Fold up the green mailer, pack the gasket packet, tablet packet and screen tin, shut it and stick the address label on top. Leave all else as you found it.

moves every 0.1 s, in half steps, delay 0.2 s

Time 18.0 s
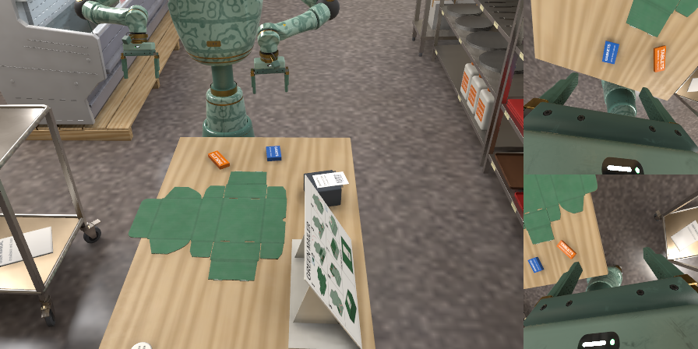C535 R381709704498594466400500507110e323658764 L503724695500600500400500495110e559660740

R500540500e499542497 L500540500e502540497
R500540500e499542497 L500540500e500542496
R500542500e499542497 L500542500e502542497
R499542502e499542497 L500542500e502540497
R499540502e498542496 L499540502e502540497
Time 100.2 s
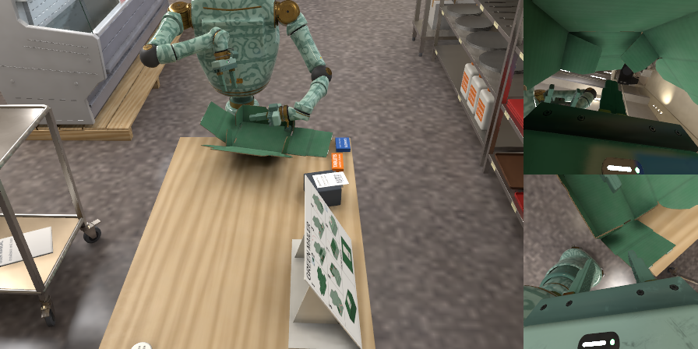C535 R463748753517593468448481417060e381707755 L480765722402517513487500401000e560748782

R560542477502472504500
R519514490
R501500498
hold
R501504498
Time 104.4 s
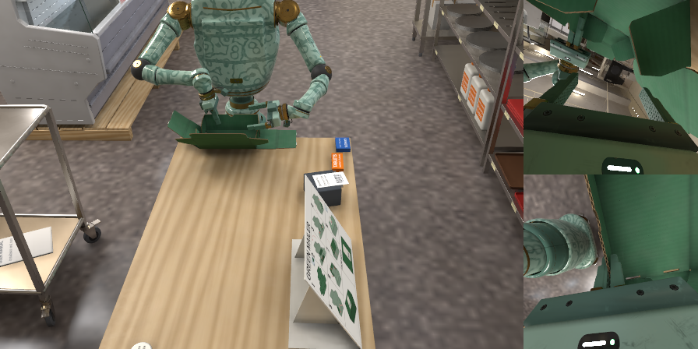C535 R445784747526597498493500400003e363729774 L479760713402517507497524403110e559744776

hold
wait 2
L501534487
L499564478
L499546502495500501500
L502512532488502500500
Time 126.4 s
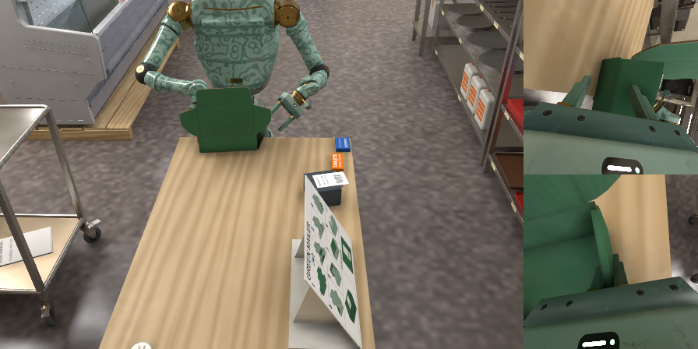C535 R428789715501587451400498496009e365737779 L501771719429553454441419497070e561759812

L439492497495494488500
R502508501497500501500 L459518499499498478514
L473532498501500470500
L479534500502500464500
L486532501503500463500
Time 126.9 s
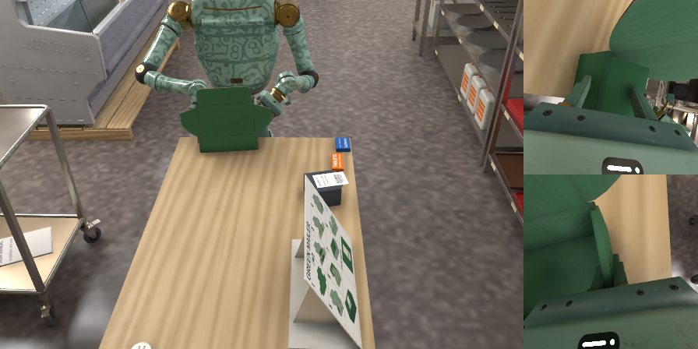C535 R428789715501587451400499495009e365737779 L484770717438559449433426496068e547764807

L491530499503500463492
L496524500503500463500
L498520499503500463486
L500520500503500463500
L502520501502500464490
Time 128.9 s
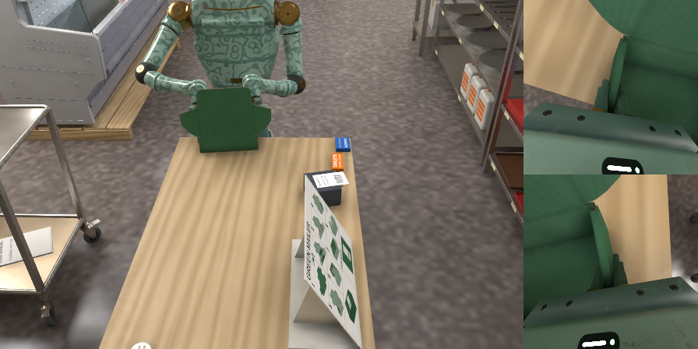C535 R428789715501588452400499495009e365737779 L486786718504586450400502496009e532763793

R502486501 L504508500501496498500
R501486498
hold
R503498499
hold
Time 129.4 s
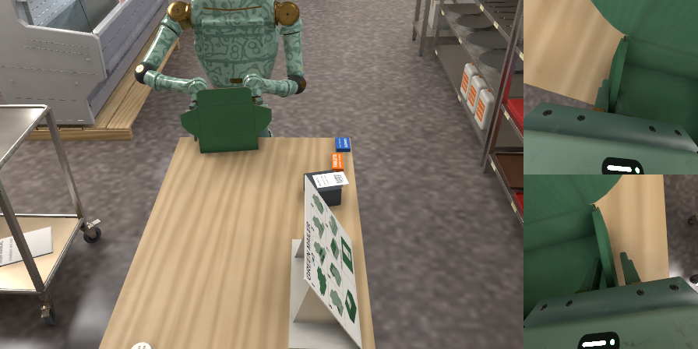C535 R428787715501587451400498495034e365737779 L486786718503586450400501494009e532763794

hold
hold
hold
R501498498
hold
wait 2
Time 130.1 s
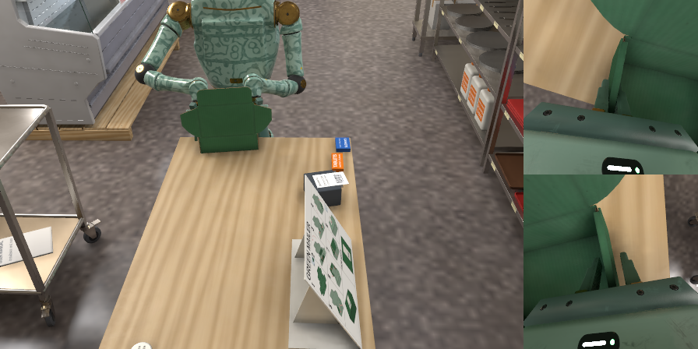C535 R428786715501587450400498495034e365737779 L486786718503586450400500494009e532763794

L504514498501500498509
L504518498
L503524495
L503518495501500498509
L502518497
L502518497e512496495
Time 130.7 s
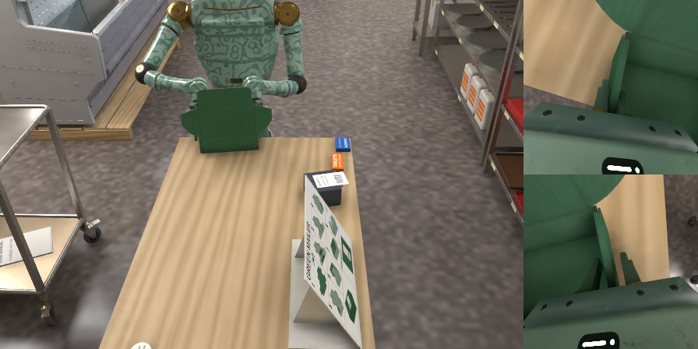C535 R428786715501587450400498495034e365737779 L486788717504587450400501494010e533763794

R501502498 L502518497
hold
hold
hold
hold
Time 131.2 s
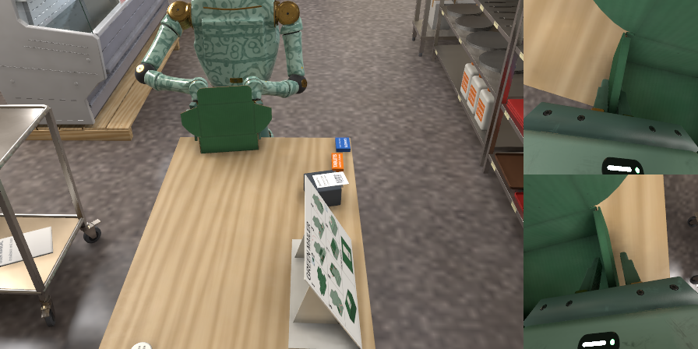C535 R428786715501587450400498495034e365737779 L486789718504587451400501495010e533763793

hold
R499502497
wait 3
R501460503 L503518495
R499420509 L503520495
R498406511
R497414510 L503520495496500500510
R500448504 L503520495496500500507
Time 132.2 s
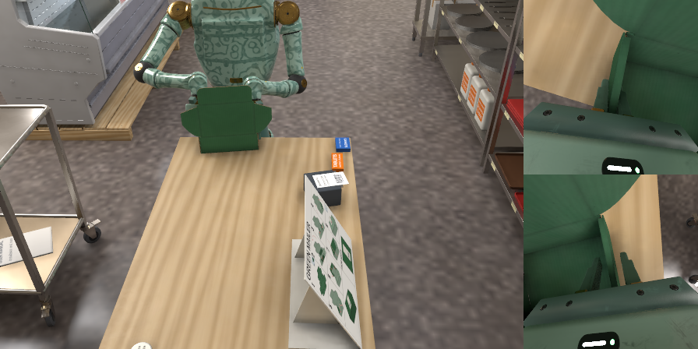C535 R428778716501586450400498495034e364734778 L486789718504587451400501495010e533763793

R500482500
hold
hold
hold
L503520495496500500497
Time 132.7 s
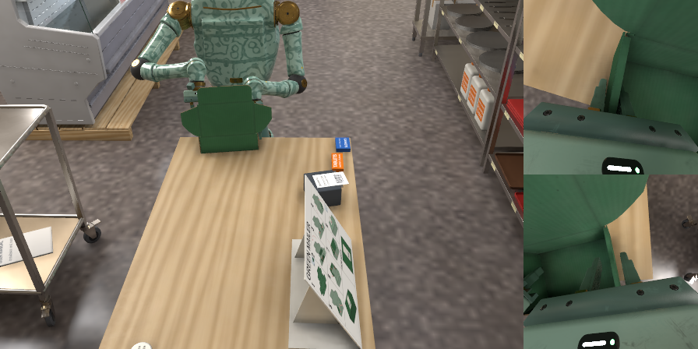C535 R428766718501587450400498495034e363730775 L486789718504587452400501495017e533763793

L503520495496500500496
hold
R502502497 L503520495496500500497
hold
L503520495494500499497
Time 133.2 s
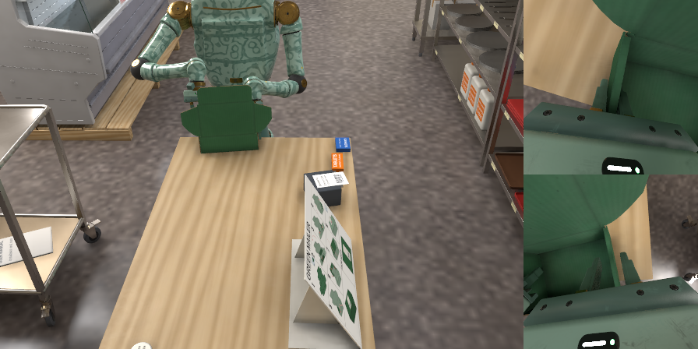C535 R428766718501587450400498495034e363730775 L486789718504588452400501495010e533763793

hold
hold
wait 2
L503508495495500497495
L508500491
L529498470495502497500
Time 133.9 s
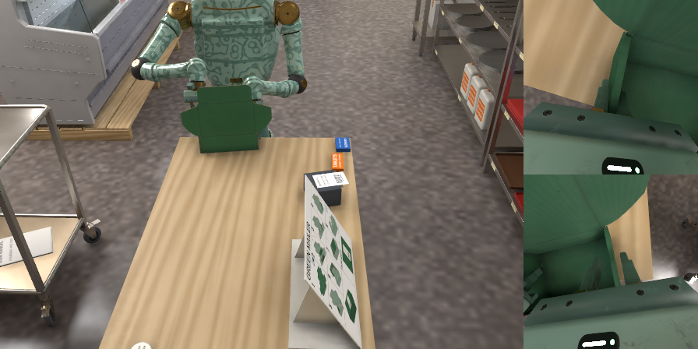C535 R428766718501587450400498495034e363730775 L486789718503588452400501495009e533763793

L554498451497506498500
L567500444499508497500
L566500442499508497500
L566500442497508498500
L565500443497508498500
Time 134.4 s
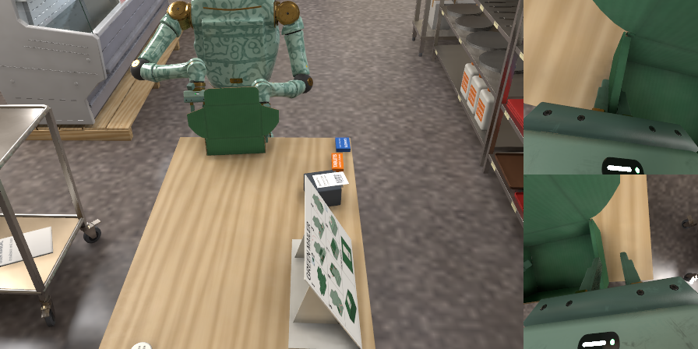C535 R428766717501587450400498495034e363730775 L496789709501587451400501499009e541760789

L565500443497508498500
L561500447497508498500
L540500468
L515500490497502498521
hold
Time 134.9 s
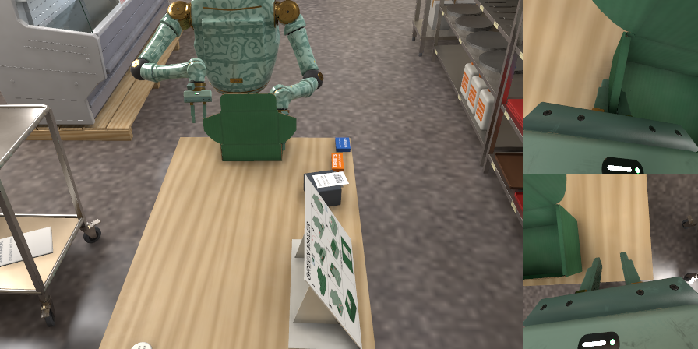C535 R428766717501587450400498495034e363730775 L513789694497587451400501507009e551752782

hold
hold
hold
hold
hold
hold
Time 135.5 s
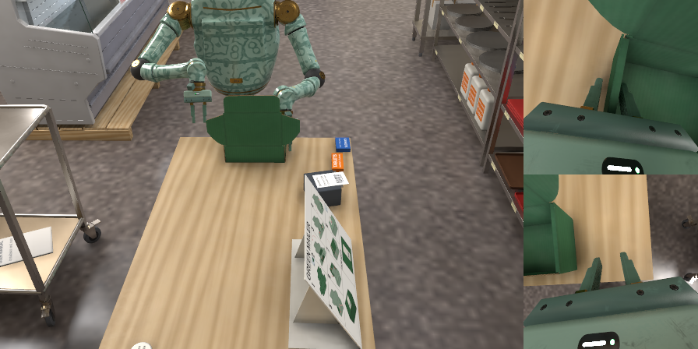C535 R428766717501587450400498495034e363730775 L515789692498587450400502507030e552752781

R501498503
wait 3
L498458508e510492494
L496414514
L498394515
L509404517503500499540
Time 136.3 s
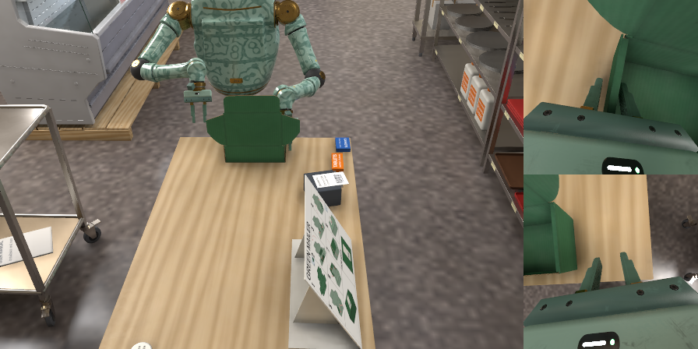C535 R428766718501587450400498495034e363730775 L515786693498587450400502508030e553751781

L560442521514498499540
L611490528528496500540
L634524532535496500519
L634542532535498500500
L631550533535498500500
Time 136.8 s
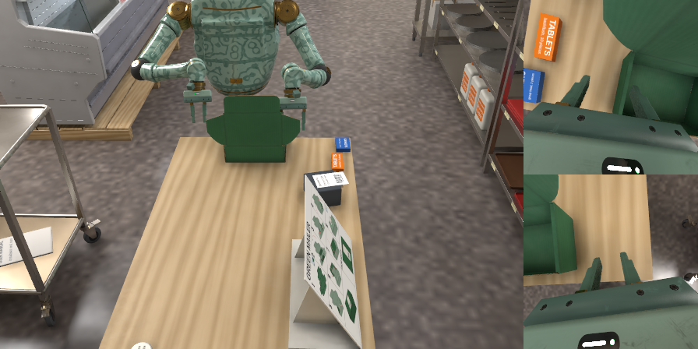C535 R428766718501587450400498495034e363730775 L527768698498591459400501507078e561746779

L631552533536496498500
L630552532536496498500e523476497
L622546529533496499500e512480488
L574528520519498499500
L524508507505500499500
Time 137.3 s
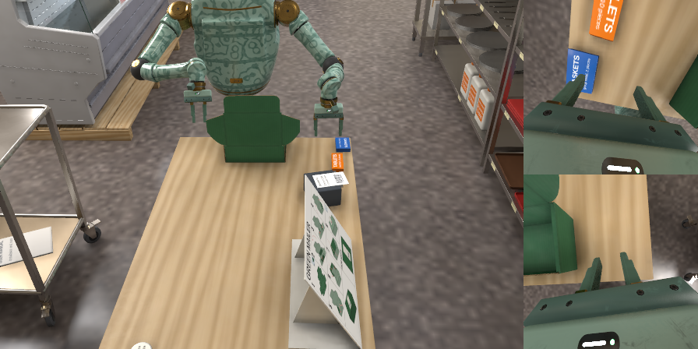C535 R428766718501587450400498495034e363730775 L563781706499600491400500504088e573738782

L502500501
hold
L501502498
L506522485500502500500
L511540474500506500500
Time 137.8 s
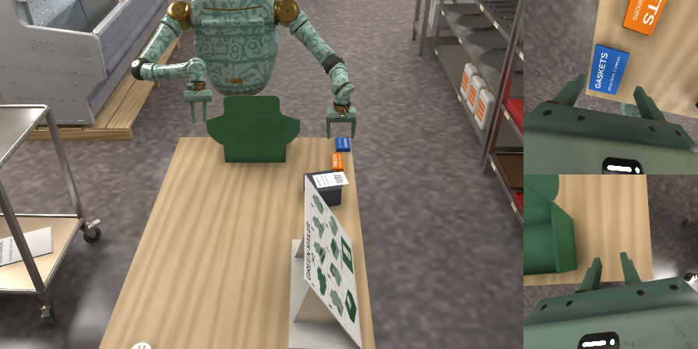C535 R428766718501587450400498495034e363730775 L573785709500600500400500504088e573737781

L507538481
L501524494
L502510501
hold
hold
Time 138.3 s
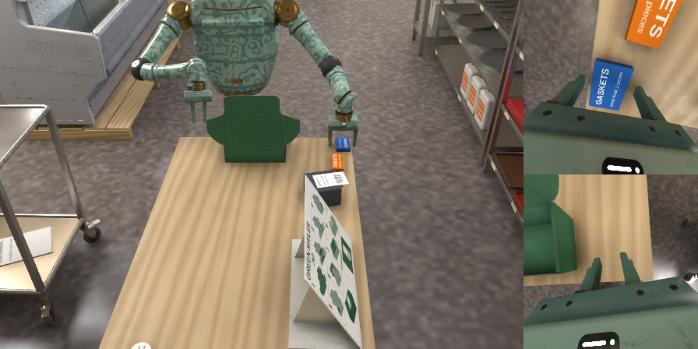C535 R428766718501587450400498495034e363730775 L575793705499600500400499506088e570737777

L500500500500500500460
L500498500500500500460
L497498501500500500470
hold
L499494502
